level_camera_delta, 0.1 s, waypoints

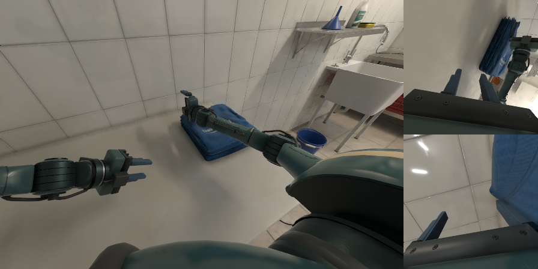R -89 358 678, -47 14 87, 6 99 -12, 110. L -185 383 284, 52 64 57, 43 -77 47, 41. Base. Head -28 40. Camera 1297, 0 64 77, 100 0 0

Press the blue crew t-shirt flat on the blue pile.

R500507501500499500501 L500500500500498500500 B500500500 E503500
